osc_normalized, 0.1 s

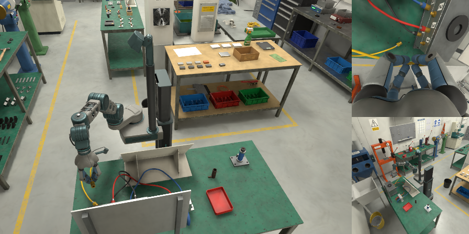R 314 610 247, -1 29 -96, 51 82 24, 13, tips 0 -15 156, 17 0 157, 0 17 157, -15 0 157. Base. Camera 84 1363 1271, -19 -73 -66, -97 22 4

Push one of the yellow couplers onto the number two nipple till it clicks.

[-0.095, 0.007, -0.058, -0.070, 0.006, -0.047, 1.00, 0.000, 0.000, 0.000, 0.000, 0.000, 0.000, 0.000, 0.000, 0.000, 0.000, 0.000, 0.000, 0.000, 0.000, 0.000]
